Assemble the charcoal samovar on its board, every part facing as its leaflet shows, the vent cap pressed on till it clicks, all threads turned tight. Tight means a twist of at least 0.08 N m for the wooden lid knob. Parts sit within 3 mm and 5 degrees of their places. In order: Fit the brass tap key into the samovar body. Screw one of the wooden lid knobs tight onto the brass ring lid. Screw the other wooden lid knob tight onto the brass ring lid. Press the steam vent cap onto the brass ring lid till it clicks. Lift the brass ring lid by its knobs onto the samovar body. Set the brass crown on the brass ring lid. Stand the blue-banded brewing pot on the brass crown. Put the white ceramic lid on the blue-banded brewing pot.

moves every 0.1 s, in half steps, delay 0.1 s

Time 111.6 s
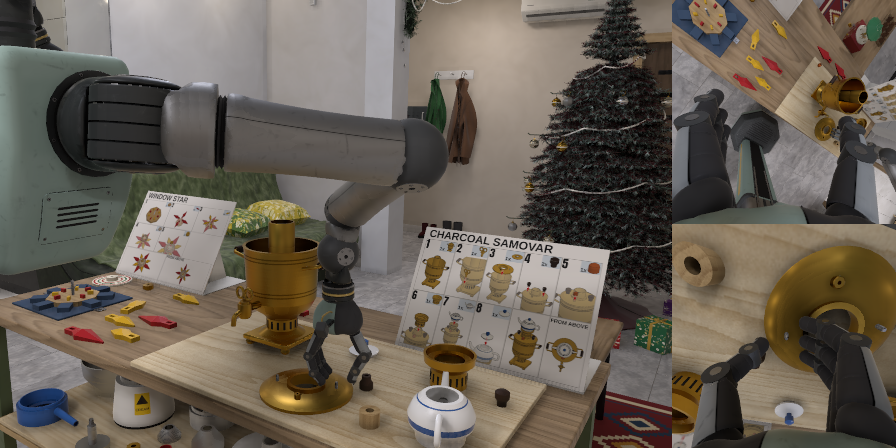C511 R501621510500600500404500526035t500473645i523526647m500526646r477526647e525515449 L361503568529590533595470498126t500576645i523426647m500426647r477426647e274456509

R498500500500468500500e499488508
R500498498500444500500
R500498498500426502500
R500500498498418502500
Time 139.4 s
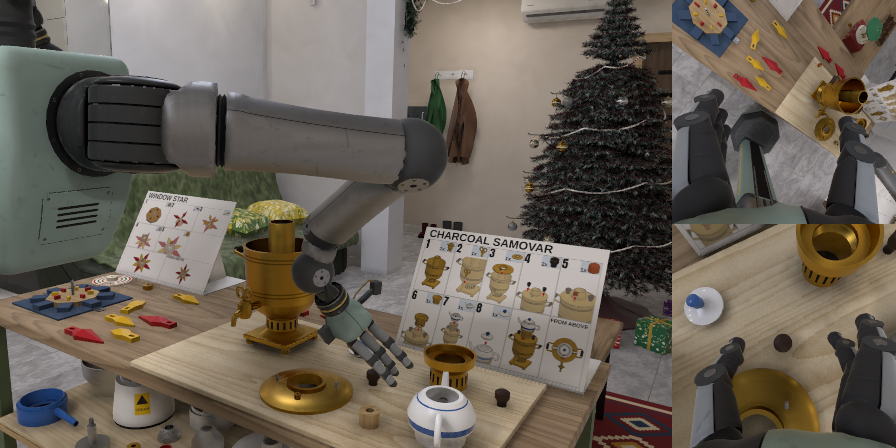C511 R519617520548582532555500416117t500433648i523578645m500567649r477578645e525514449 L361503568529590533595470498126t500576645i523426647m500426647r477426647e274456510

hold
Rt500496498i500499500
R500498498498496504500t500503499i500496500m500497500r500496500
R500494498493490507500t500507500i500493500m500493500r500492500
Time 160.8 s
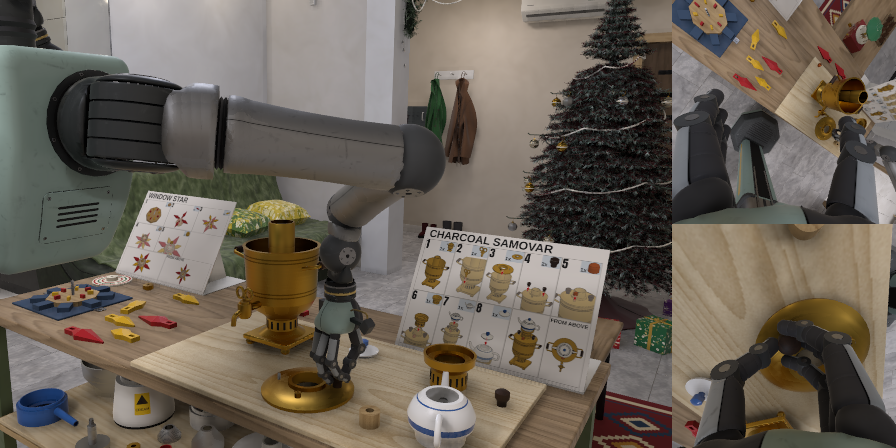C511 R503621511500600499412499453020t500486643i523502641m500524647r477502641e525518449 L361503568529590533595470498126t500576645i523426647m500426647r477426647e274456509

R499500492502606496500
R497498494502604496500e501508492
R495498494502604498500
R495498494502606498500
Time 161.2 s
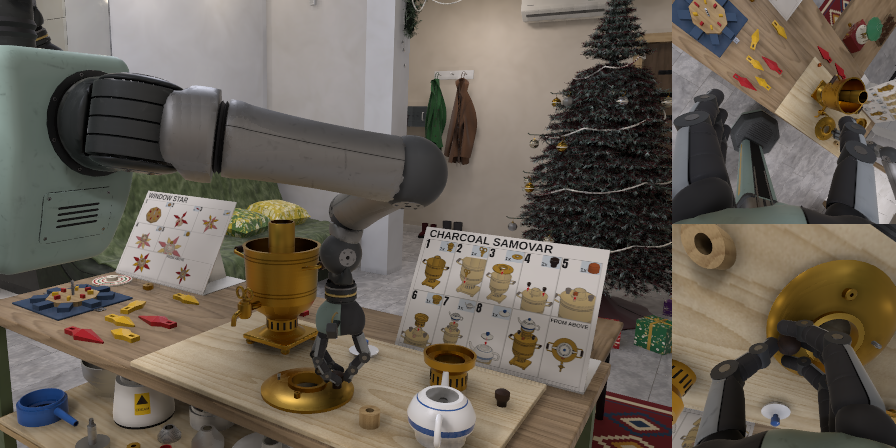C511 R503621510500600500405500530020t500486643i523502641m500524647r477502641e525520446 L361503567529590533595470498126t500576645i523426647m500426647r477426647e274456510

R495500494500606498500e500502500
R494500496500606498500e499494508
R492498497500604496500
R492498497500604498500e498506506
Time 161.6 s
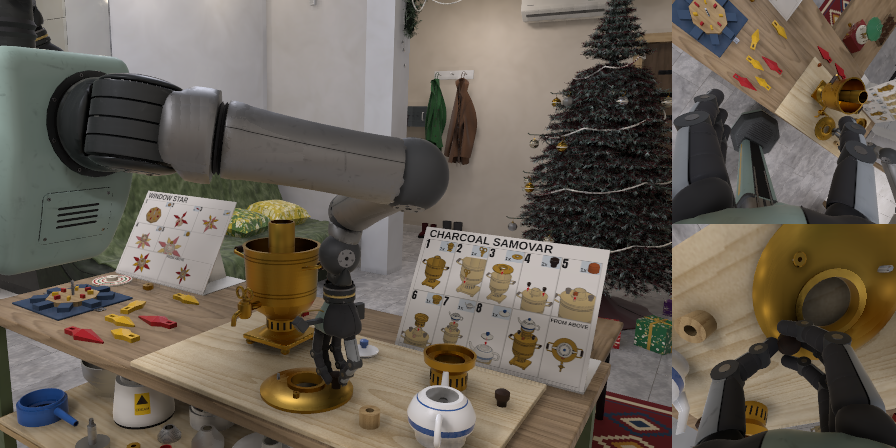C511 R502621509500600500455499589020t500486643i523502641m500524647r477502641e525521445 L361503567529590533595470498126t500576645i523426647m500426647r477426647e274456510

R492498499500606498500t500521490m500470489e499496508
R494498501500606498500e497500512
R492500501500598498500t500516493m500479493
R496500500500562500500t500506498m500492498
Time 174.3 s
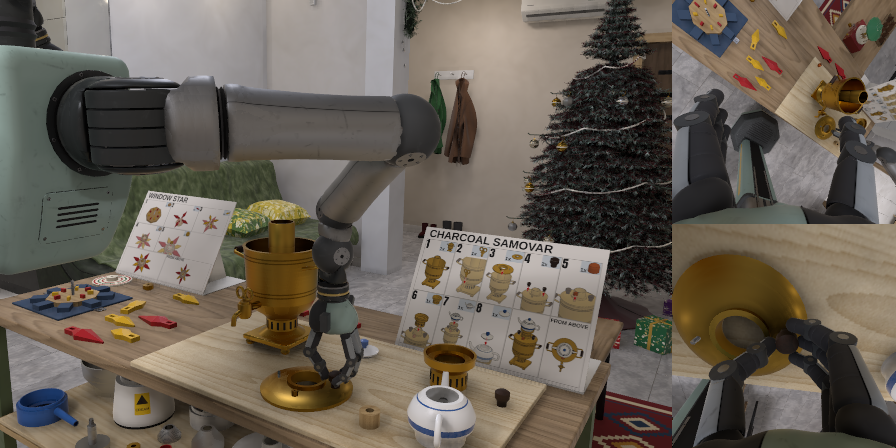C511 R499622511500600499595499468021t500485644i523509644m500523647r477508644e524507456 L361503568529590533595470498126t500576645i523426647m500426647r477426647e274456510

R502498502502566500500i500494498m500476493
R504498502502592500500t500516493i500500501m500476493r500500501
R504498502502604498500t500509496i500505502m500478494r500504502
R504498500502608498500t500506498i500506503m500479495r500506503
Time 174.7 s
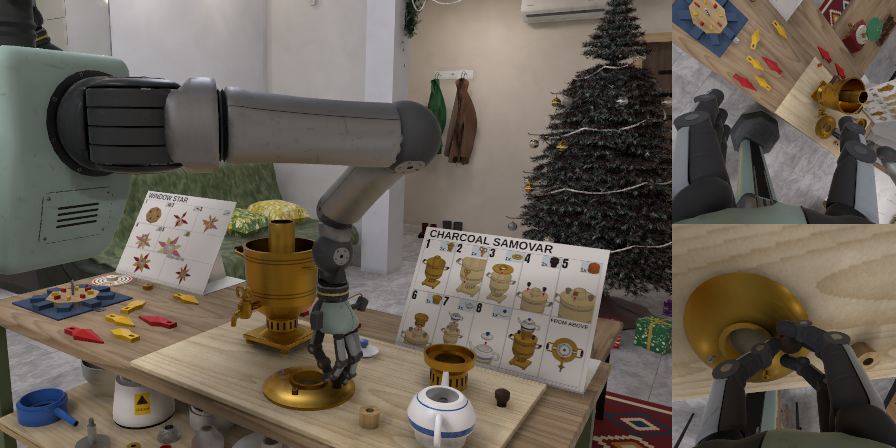C511 R500622512500600500565499424021t500488643i523502642m500526648r477501642e524510455 L361503568529590533595470498126t500576645i523426647m500426647r477426647e274456510

R504498500502608500500t500510495i500503501m500479494r500503501
R504500500502606500500t500514493i500499500m500478494r500499500e500516494
R504500498502606498500t500518491i500497499m500478493r500497499
R504500496502606498500t500520490i500496498m500476492r500496498
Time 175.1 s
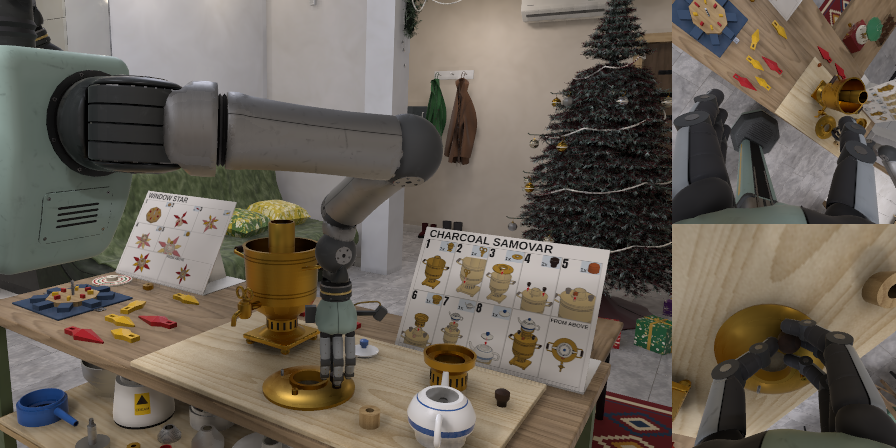C511 R501621512500600499490499400021t500486644i523505643m500525648r477504643e524514453 L361503567529590533595470498126t500576645i523426647m500426647r477426647e274456510

R504500494502606498500t500522488i500496498m500475491r500496498
R504500494502604498500e501512492
R503500492502608498500t500523488i500497499m500473491r500497499
R501500492502606498500
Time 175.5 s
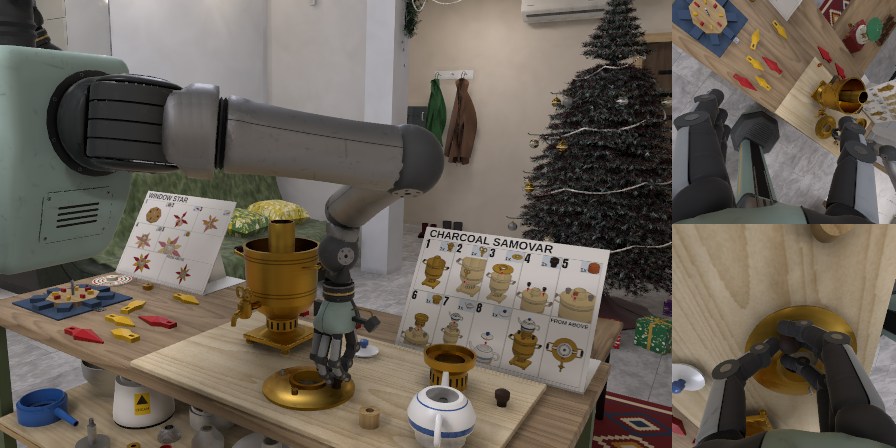C511 R502622512500600499422499438020t500487643i523501641m500525647r477500641e525517450 L361503568529590533595470498126t500576645i523426647m500426647r477426647e274456510

R501500492502606498500
R499502492502608496500
R497502492502606496500e501510490
R495504492502604498500
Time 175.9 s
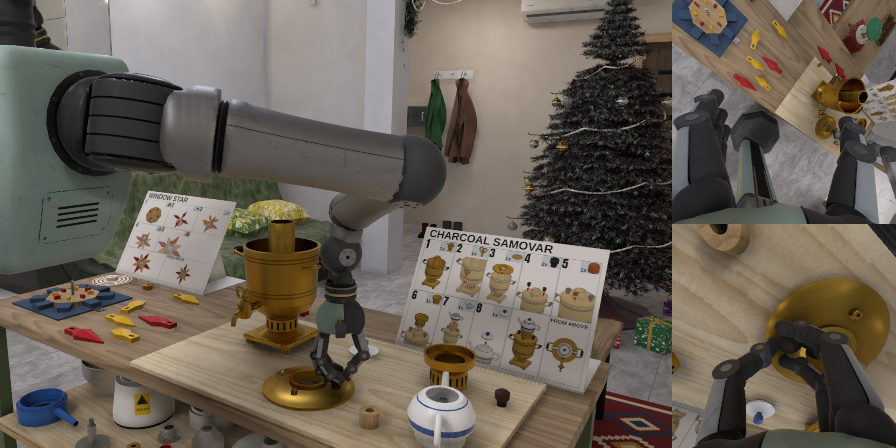C511 R503622510500600500401500513020t500487644i523500641m500525647r477499641e525521447 L361503567529590533595470498126t500576645i523426647m500426647r477426647e274456510

R495504492500608498500
R493504493500608498500e498508504
R491506493500608496500e500498506
R490506495500602498500e498506506
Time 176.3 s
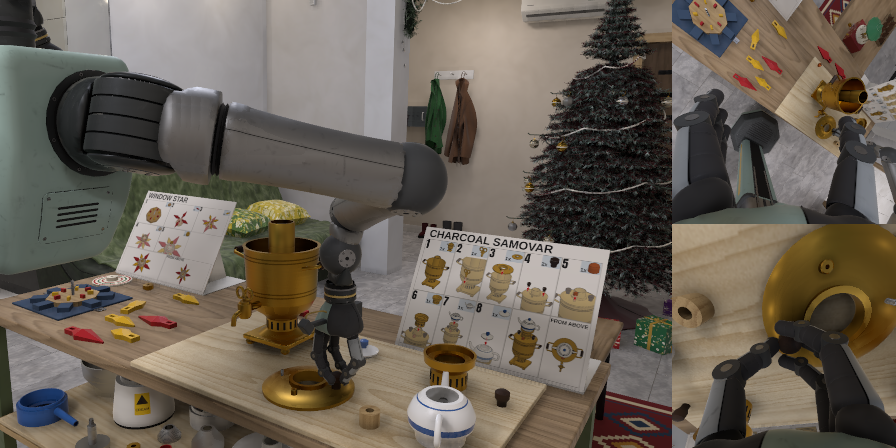C511 R503622509500600500433500574020t500487644i523500641m500525647r477499641e525522446 L361503567529590533595470498126t500576645i523426647m500426647r477426647e274456510

R490506497500584498500e498508504
R490506497500566498500e498506506
R490506499500556500500t500522489m500472490e499496508
R492506499500554500500e499494510
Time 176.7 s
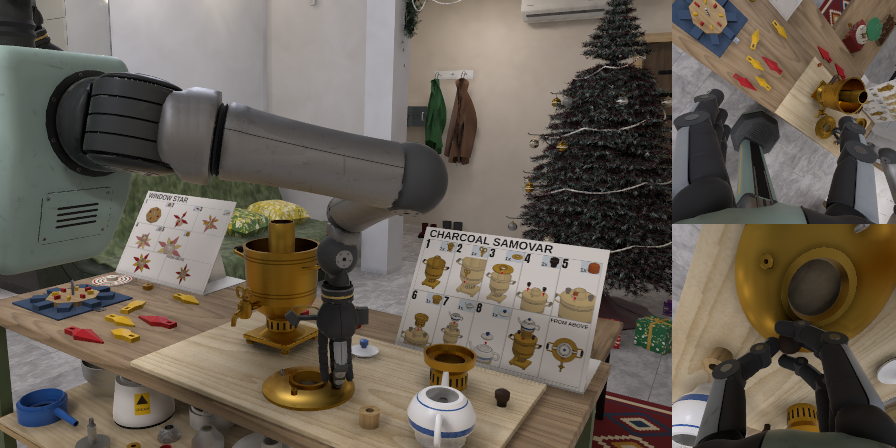C511 R502622508500600501497499600020t500487643i523500641m500525647r477499641e525522445 L361503567529590533595470498126t500576645i523426647m500426647r477426647e274456510

R492506499498554500500
R490506501498556500500
R492506501500556500500
R494504501500552500500
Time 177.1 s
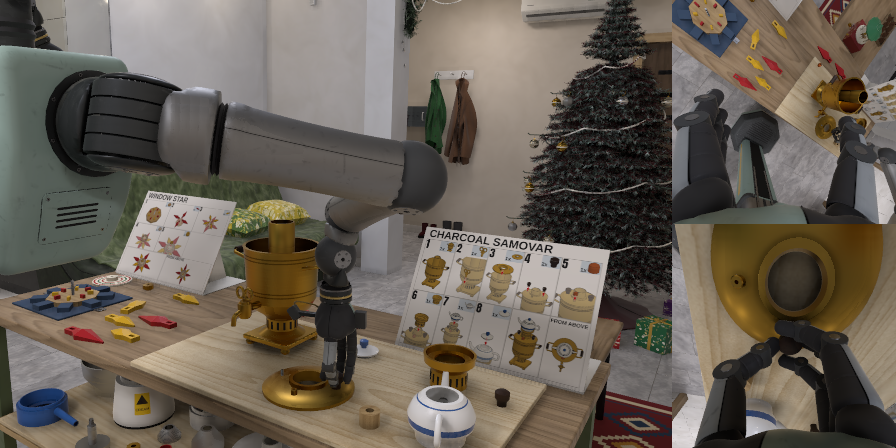C511 R501622508500600500537500593020t500487643i523500641m500525647r477499641e525523446 L361503567529590533595470498126t500576645i523426647m500426647r477426647e274456510

R496500502500532500500
R500496500498514500500
R500496500498514500500t500520489m500470489
R500496500500522500500t500521489r500498499
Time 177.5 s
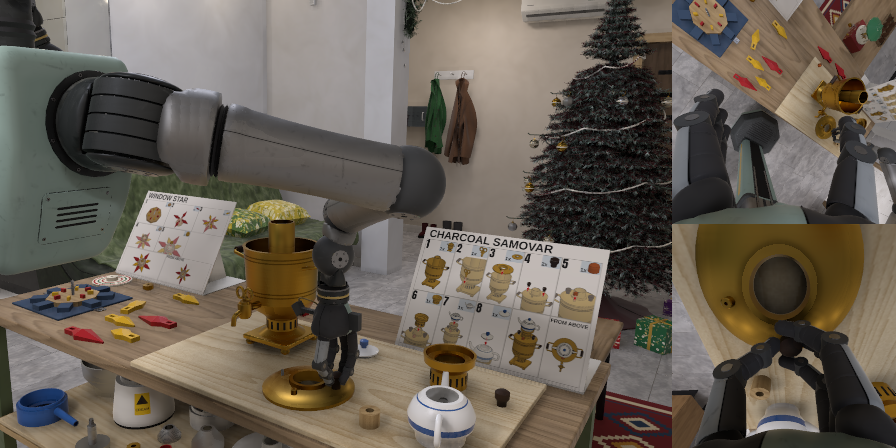C511 R500622509500600500555500584020t500488643i523500641m500525648r477499641e525523446 L360503568529590533595470498126t500576645i523426647m500426647r477426647e274456510

R498496498500528500500
R498498498500528498500
R498498500500516500500
Ri500499500m500469488r500500501
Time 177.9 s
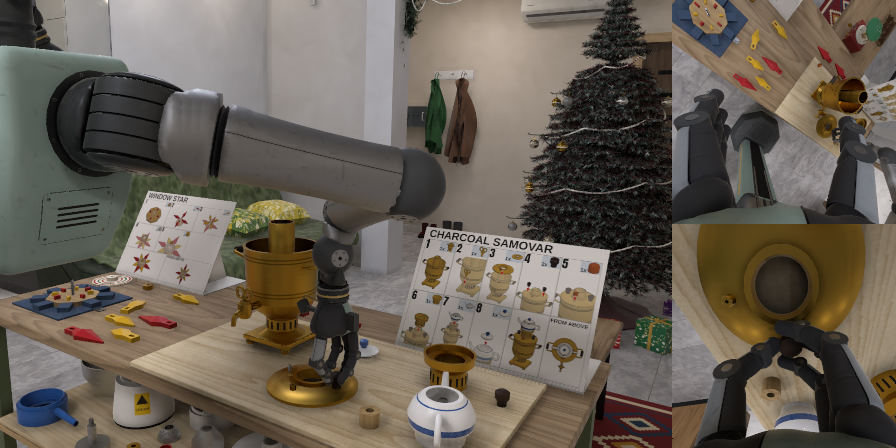C511 R500622509501600500570500571020t500488643i523500641m500525648r477497640e525524446 L360503568529590533595470498126t500576645i523426647m500426647r477426647e274456510

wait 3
Rt500521490r500499499
hold
hold
Rt500511495m500483495
Rt500500499m500499500r500501501
Rt500499500i500501500m500501500
Rr500502501
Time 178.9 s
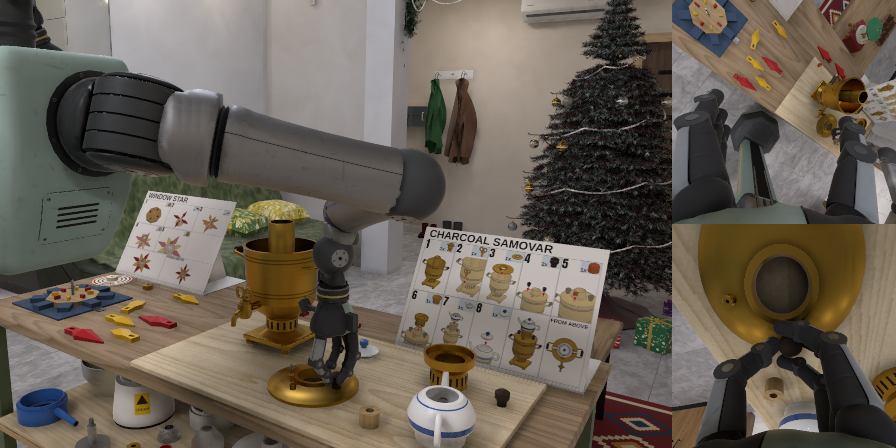C511 R500622509500600500571500571021t500487644i523499641m500526648r477497640e525524446 L361503568529590533595470498126t500576645i523426647m500426647r477426647e274456510

Rt500500499i500502500
Rt500499499i500502500m500500499r500503500
Rt500495499i500506501m500504499r500508501
Rt500489500i500517504m500507499r500520504
Rt500487501i500521505m500509499r500531505
Ri500520504m500505499r500531504
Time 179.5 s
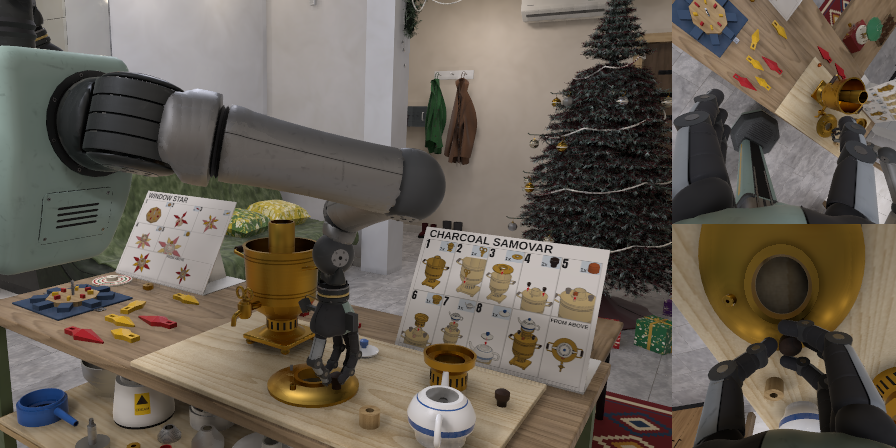C511 R500622509500600500571500571035t500479644i523510643m500532647r477508642e525524446 L361503568529590533595470498126t500576645i523426647m500426647r477426647e274456510

Rm500501500r500524503
Ri500507501m500498500r500506501
R498494498i500504501m500497500r500497501
R498488498m500497500r500494501e502488504
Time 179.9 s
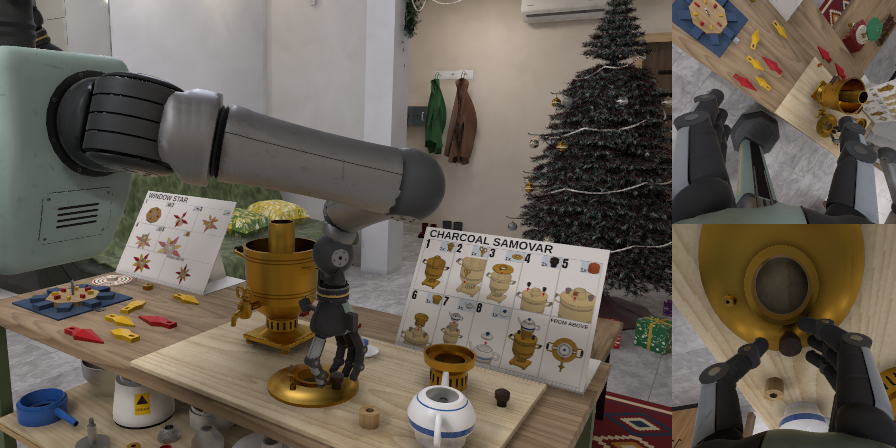C511 R500622509500600500571500571045t500472644i523525646m500535647r477534646e525524446 L361503568529590533595470498126t500576645i523426647m500426647r477426647e274456510

R500476498m500497500r500496500e503474506
R500466498m500497500e506464504
R500458498m500497500e505456506
R500456498m500497500e506456502
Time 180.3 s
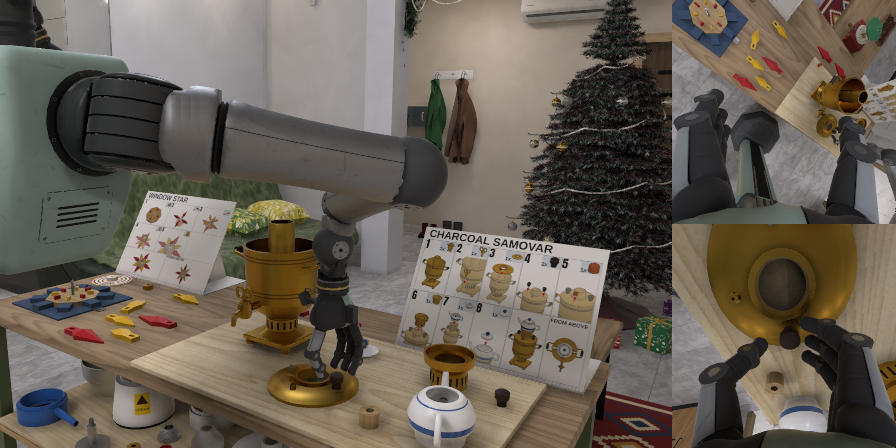C511 R500617509500600500571500571042t500472645i523527647m500532647r477528647e525519446 L361503568529590533595470498126t500576645i523426647m500426647r477426647e274456510

R500464498m500497500e504464502
R500476496e502474502
R500486498m500498500e500488504
hold
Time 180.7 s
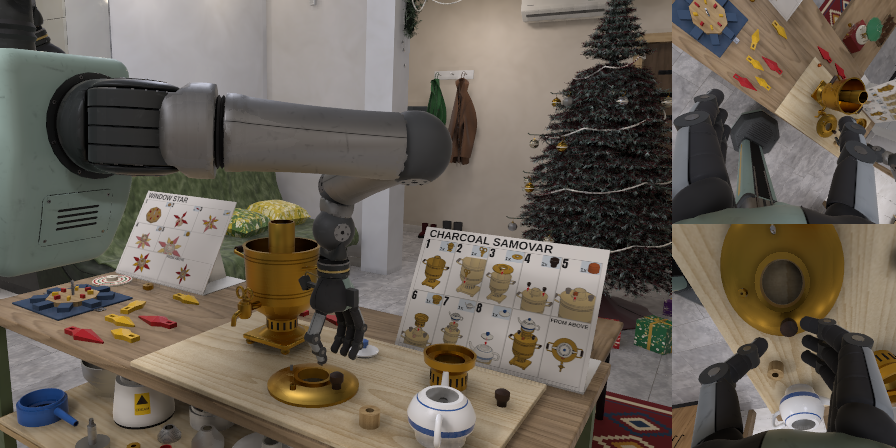C511 R500610509500600500571500571039t500472645i523527647m500528647r477528646e526511447 L360503568529590533595470498126t500576645i523426647m500426647r477426647e274456510

hold
hold
hold
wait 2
R506496497500490500500
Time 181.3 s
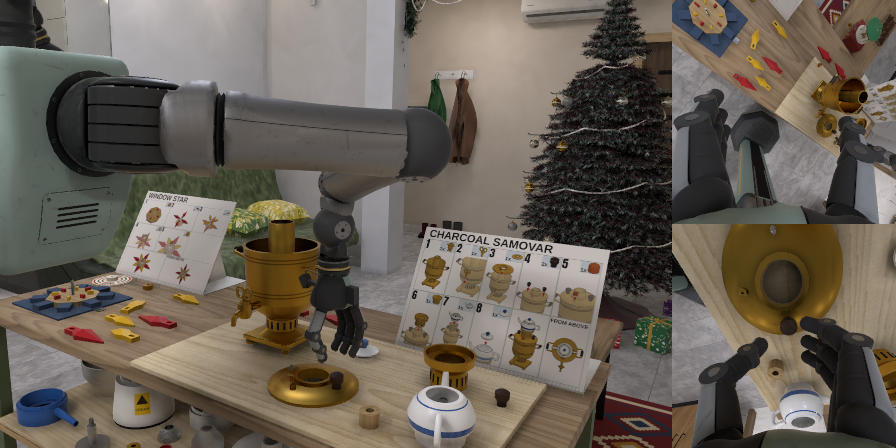C511 R500609509500600500571500571038t500472645i523527647m500527647r477528646e526511447 L361503568529590533595470498126t500576645i523426647m500426647r477426647e274456510

R516492495500478500500
R533486493502460502500
R547482490502442502500
R559476489502426504500
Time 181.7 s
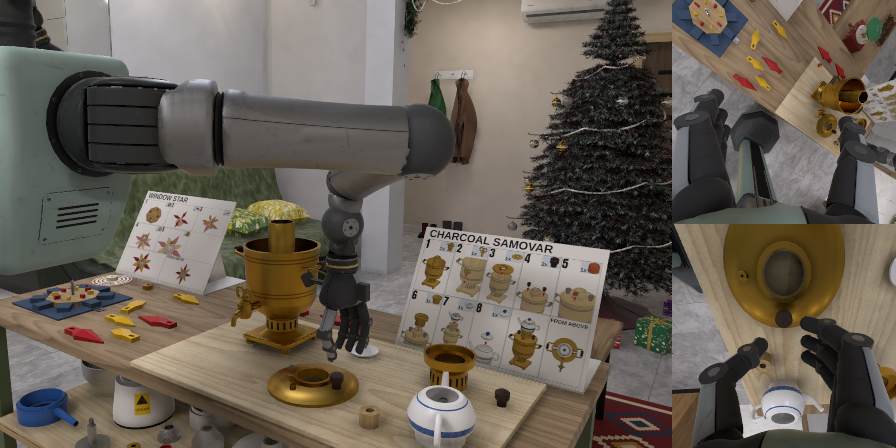C511 R505607508499600500553500585038t500472645i523527647m500527647r477528646e527510444 L360503568529590533595470498126t500576645i523426647m500426647r477426647e274456510

R563474487500416506500e504472478
R569472488500412506500e501458488
R569472488500412504500e498460496
R567472489498410504500e500468500
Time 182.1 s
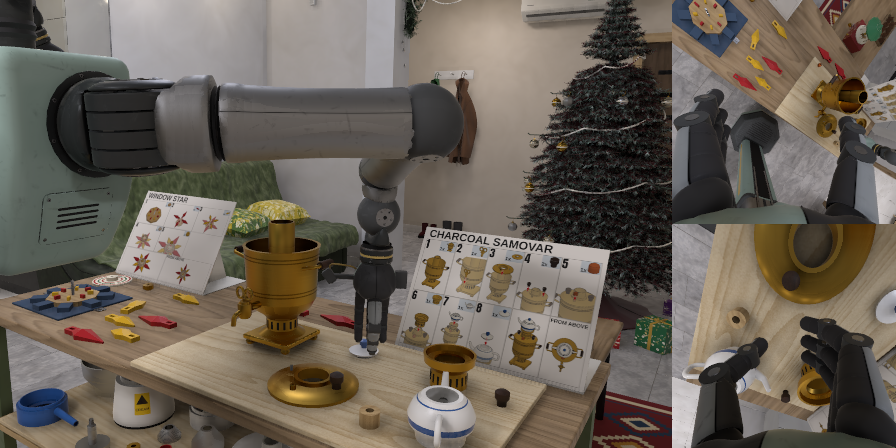C511 R519602506496600500493500600038t500472645i523527647m500527647r477528646e528504439 L361503567529590533595470498126t500576645i523426647m500426647r477426647e274456510

R567472489498410504500e497474510
R567472489496410504500e497474514
R567474487496410504500e494476522
R561474489496410504500e494478524
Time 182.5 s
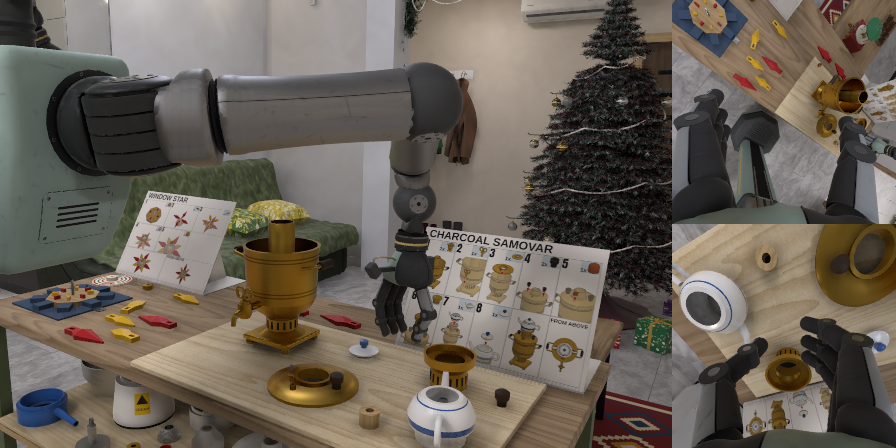C511 R534596504495600495432500573038t500472645i523527647m500527647r477528646e527497440 L361503567529590533595470498126t500576645i523426647m500426647r477426647e274456510

R553478490496410504500e492476529
R547482492496410502500
R541488495496412500500
R537496495496410500500
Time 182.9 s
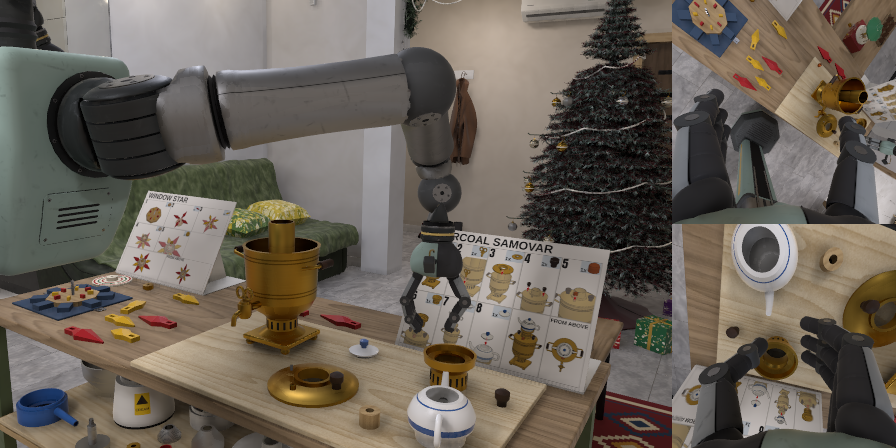C511 R546592502499600490401500515038t500472645i523527647m500527647r477528646e526492444 L361503568529590533595470498126t500576645i523426647m500426647r477426647e274456510

R538504497496412500500
R548518498494412498500
R558532497494414498500e498520522
R568550498496418498500e503546518
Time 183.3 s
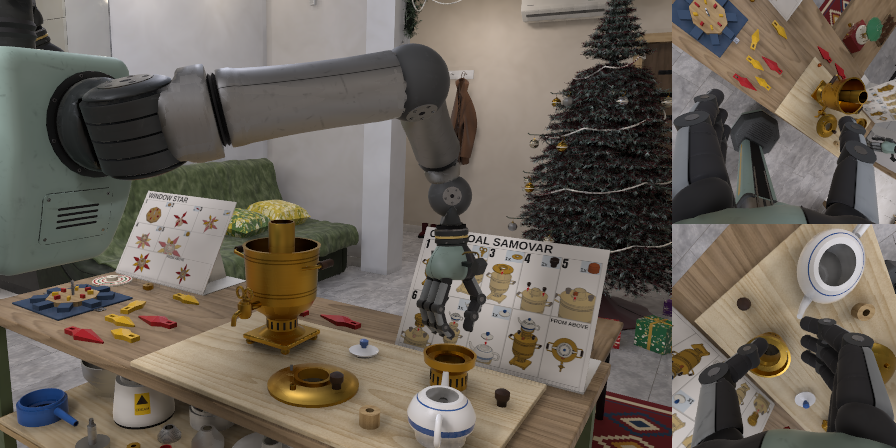C511 R558596502508599489417500444038t500472645i523527647m500527647r477528646e525492450 L360503568529590533595470498126t500576645i523426647m500426647r477426647e274456510

R576560500496422498500e503564518
R572560498496430498500e503562518
R564552497498440496500e497556514
R546536498500456496500e497540512 Le504496500
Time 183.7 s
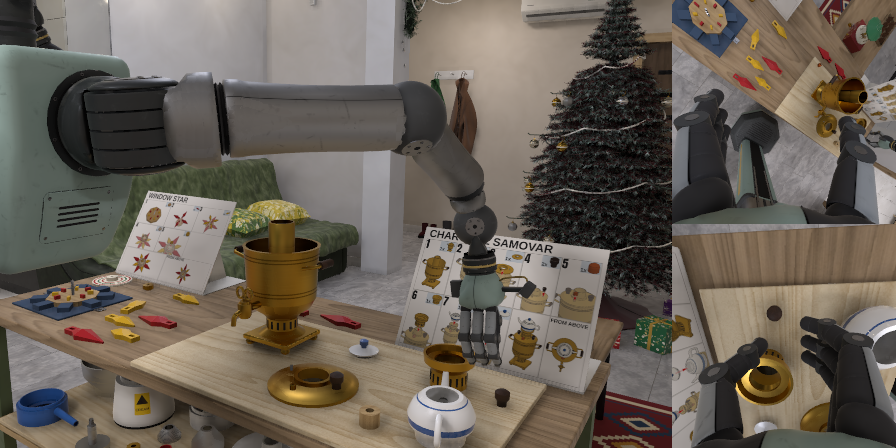C511 R572608502514599492451500413038t500472645i523527647m500527647r477528646e525502453 L361503568529590533595470498126t500576645i523426647m500426647r477426647e273456510

R528524496500472498500
R510510499500486498500
hold
R498498498
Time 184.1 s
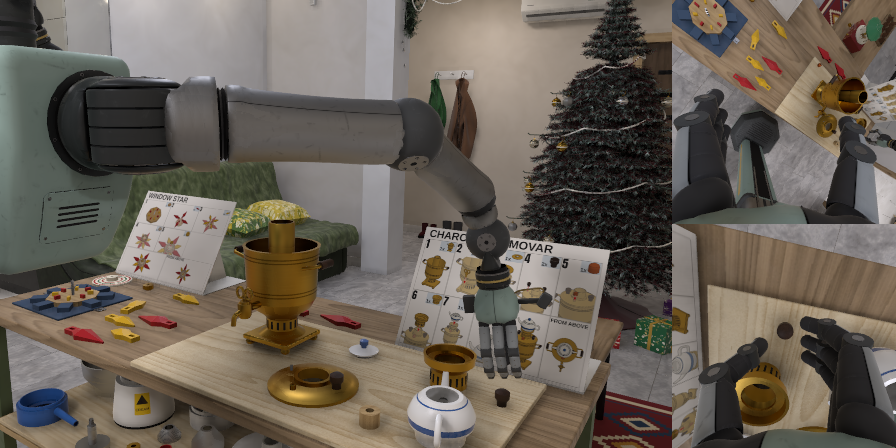C511 R578612502517598495468500405038t500472645i523527647m500527647r477528646e524507454 L361503567529590533595470498126t500576645i523426647m500426647r477426647e274456509

hold
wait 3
R496498498
hold
hold
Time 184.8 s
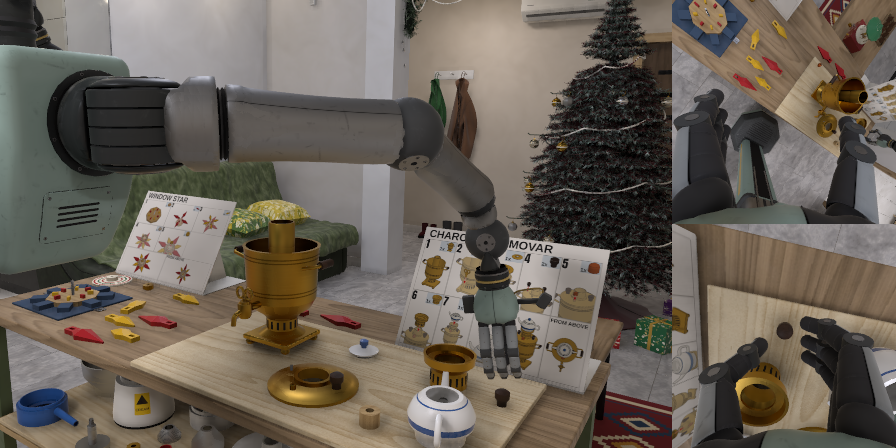C511 R578613502517598495468500405038t500472645i523527647m500527647r477528646e525507454 L361503567529590533595470498126t500576645i523426647m500426647r477426647e274456510

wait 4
R498504498
R498512498
R498520500
R498528500
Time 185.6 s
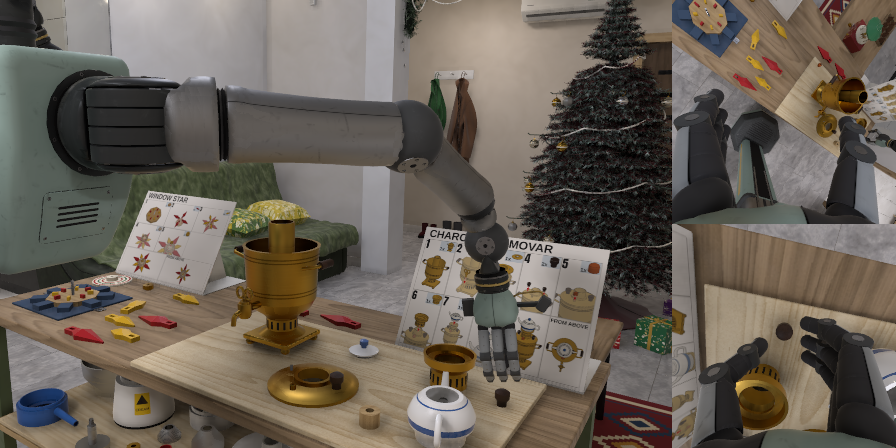C511 R578615502517598495468500405038t500472645i523527647m500527647r477528646e524509455 L361503567529590533595470498126t500576645i523426647m500426647r477426647e274456510

R498532498500500500500
R496534498
R498530500
R498524500
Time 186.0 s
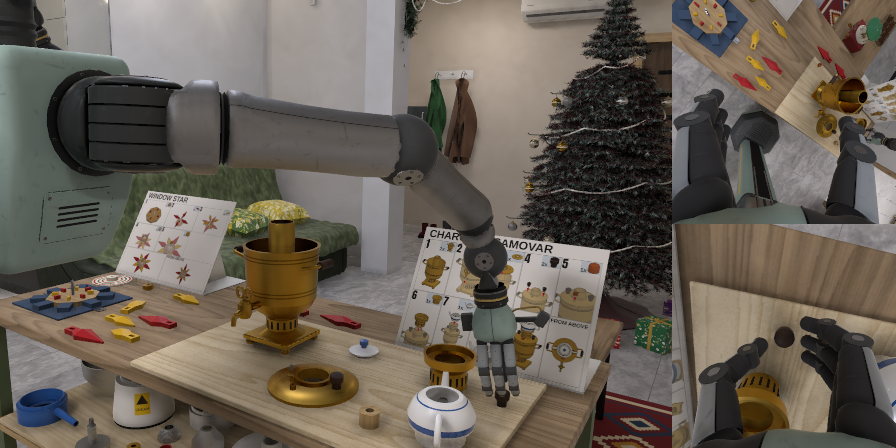C511 R577623502517598494468500405038t500472645i523527647m500527647r477528646e523514457 L361503567529590533595470498126t500576645i523426647m500426647r477426647e274456510

R498516498
R498508498t500501500i500498500m500498500r500499500
R498502498500500500500t500504500i500495500m500495500r500495500
R498500498t500508500i500492500m500492500r500492500
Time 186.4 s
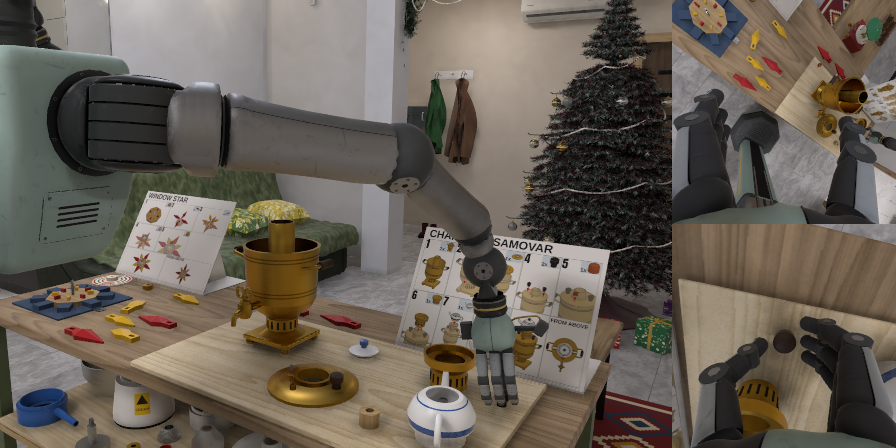C511 R577625502517598494468500405037t500472645i523526647m500526647r477527646e522516458 L361503567529590533595470498126t500576645i523426647m500426647r477426647e274456510

Rt500509500i500495500m500495500r500490500
R500498500500498500500t500504500i500495500m500495500r500496500
Rt500504500i500496500m500495500r500496500e498512504
R498498500500500500500t500501500i500499500m500498500r500500499
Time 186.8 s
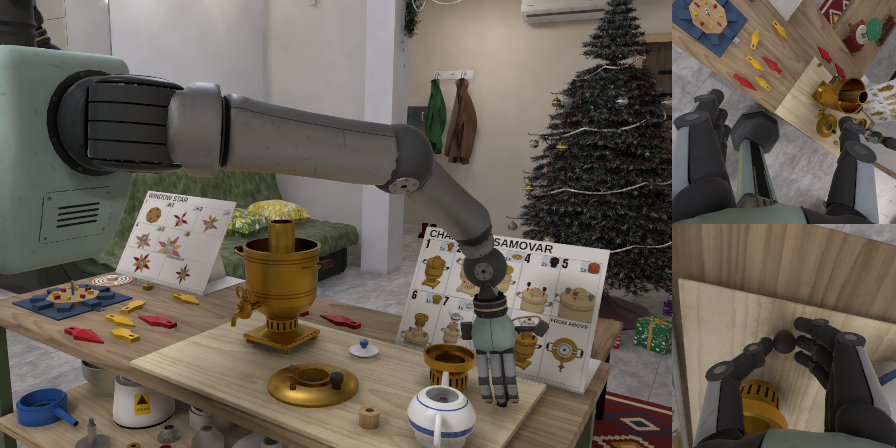C511 R578626503516598494469500405024t500479645i523519647m500521647r477519646e522517458 L361503568529590533595470498126t500576645i523426647m500426647r477426647e274456510

R498498500t500506498i500498499m500496498r500498499
Rt500510497i500497499m500495498r500497499
Rm500494498
R500498500t500509497i500496499m500492498r500496499
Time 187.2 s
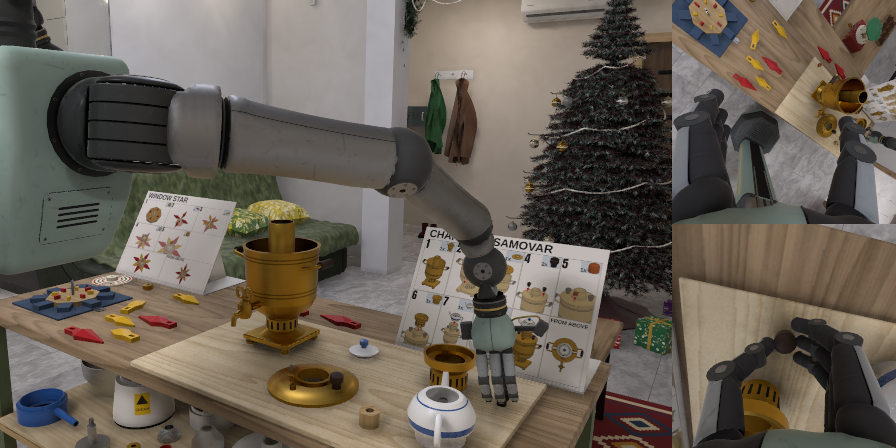C511 R578626503516598494468500405022t500482644i523516646m500522647r477516645e522518459 L361503568529590533595470498126t500576645i523426647m500426647r477426647e274456509

Rm500490497
Ri500497499m500489497r500497500
Rm500488497
Rt500507498
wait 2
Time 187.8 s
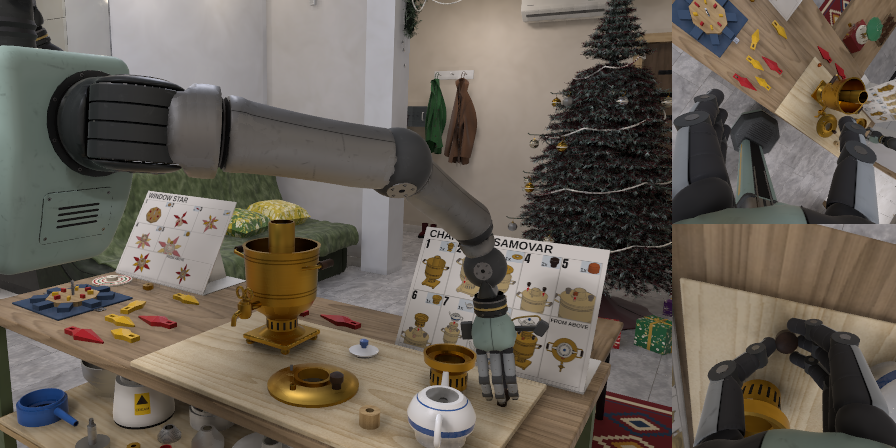C511 R578626503516598494468500405022t500482644i523513645m500522647r477513645e522518459 L361503567529590533595470498126t500576645i523426647m500426647r477426647e274456509

R498498498500502500500
hold
hold
R498490500
R498478502500498500500
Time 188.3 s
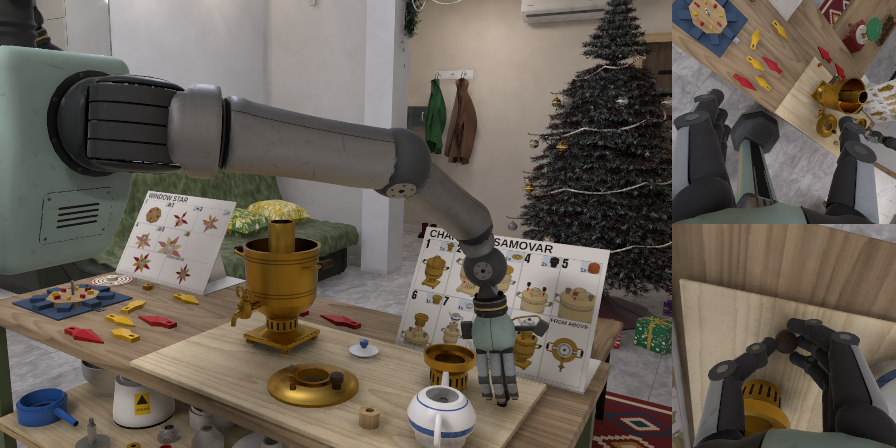C511 R578626503516598494468500405022t500482644i523512645m500522647r477513645e522517459 L361503568529590533595470498126t500576645i523426647m500426647r477426647e274456509

R495460510502494500500
R493442517500490500500
R486428527500482500500
R475424534500476500500
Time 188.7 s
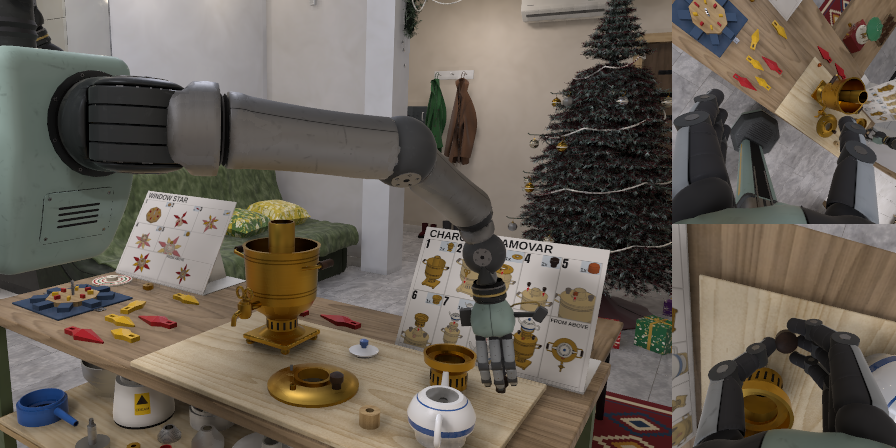C511 R577616506517598495473500404022t500482644i523512645m500522647r477513645e523510457 L361503567529590533595470498126t500576645i523426647m500426647r477426647e274456509

R455434534500468500500
R433452531500460500500
R413470527500452500500
R400484524498446502500
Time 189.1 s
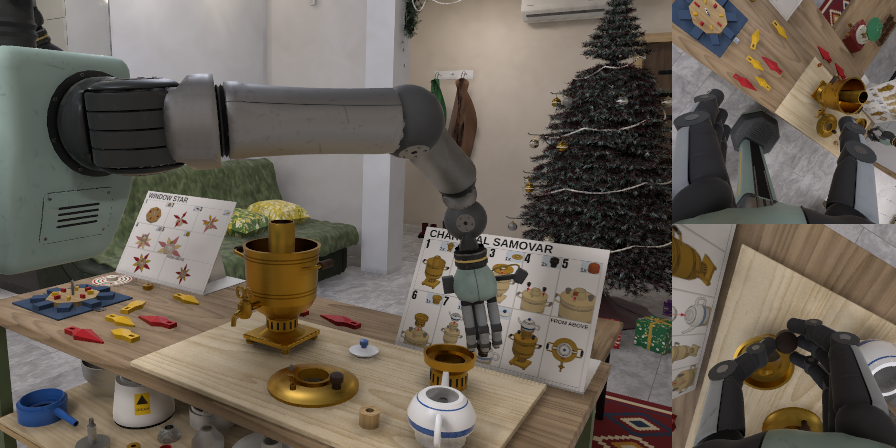C511 R568604513518598500496500400022t500482644i523512645m500522647r477513645e525502453 L361503568529590533595470498126t500576645i523426647m500426647r477426647e274456509

R394492521498444502500
R390492523500444502500
R392494521500446502500
R392496521500446502500
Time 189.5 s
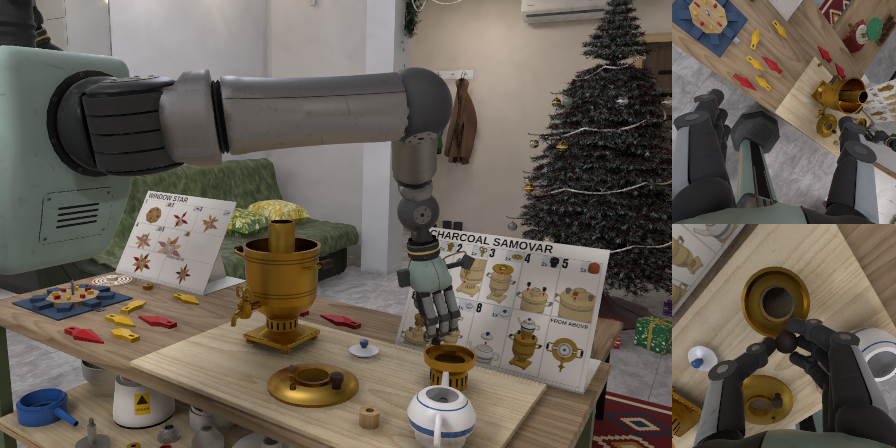C511 R542601519516598507541500409022t500482644i523512645m500522647r477513645e526497448 L361503568529590533595470498126t500576645i523426647m500426647r477426647e274456510

R390504519500446502500e495490518
R390510517500450502500
R392518515500456500500
R393526511500460500500
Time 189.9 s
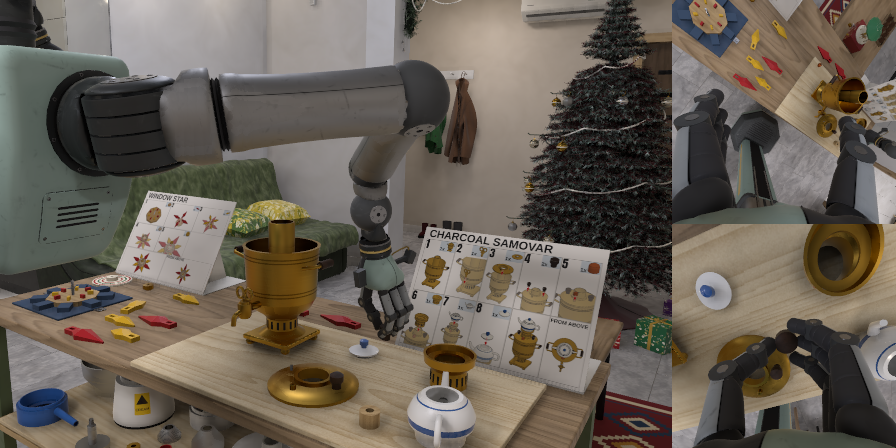C511 R518602523512598513573500431022t500482644i523512645m500522647r477513645e525496452 L361503568529590533595470498126t500576645i523426647m500426647r477426647e274456510

R393530511500460502500
R395530509500462502500
R407526508500466500500t500506498m500487496
R421522506500472500500
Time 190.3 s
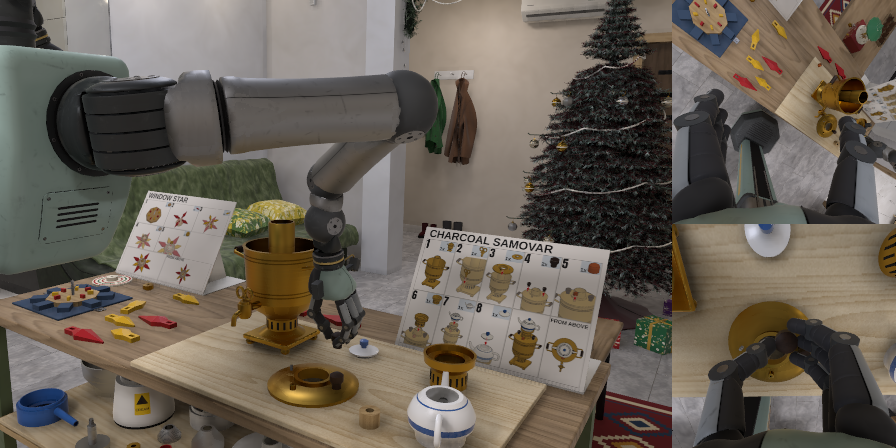C511 R498608526508598515588500452022t500482644i523512645m500522647r477513645e522499459 L361503568529590533595470498126t500576645i523426647m500426647r477426647e274456510

R443516505500480502500e485504533
R466510501500488502500e490502521
R484504501502494500500
hold
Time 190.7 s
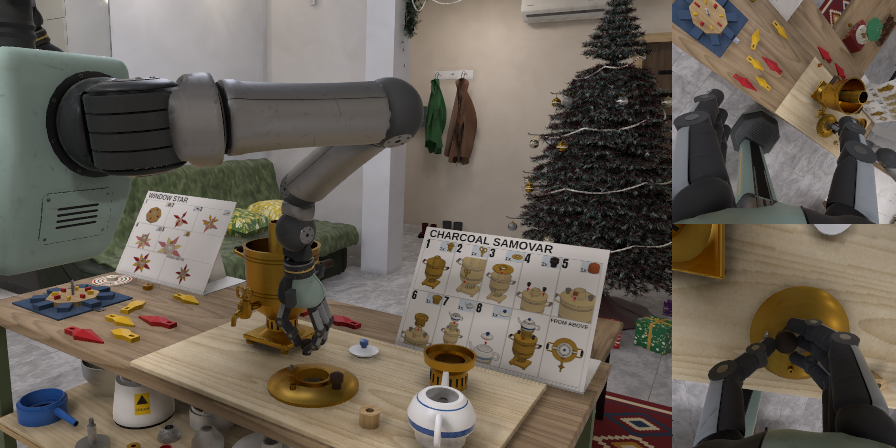C511 R484612527506599516595500468022t500482644i523512645m500522647r477513645e519501467 L360503568529590533595470498126t500576645i523426647m500426647r477426647e274456510

hold
hold
hold
hold
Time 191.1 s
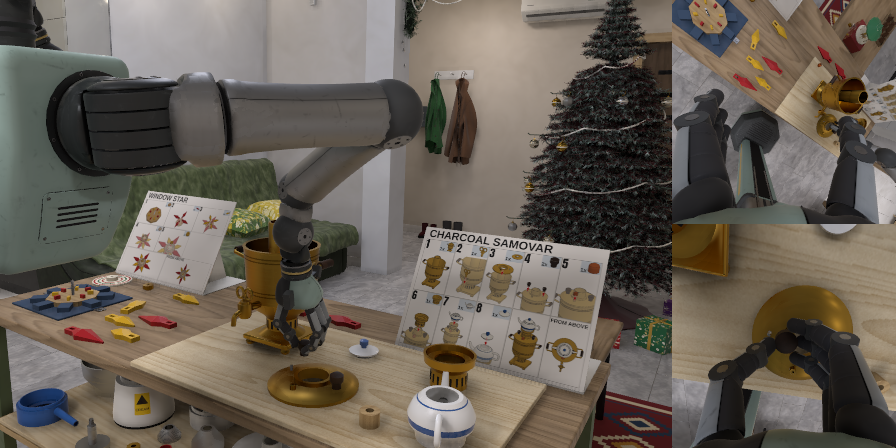C511 R484612527506598517595500468022t500482644i523512645m500522647r477513645e519501467 L360503568529590533595470498126t500576645i523426647m500426647r477426647e274456510

R502498498
hold
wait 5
R496500498498498500500
R492502499
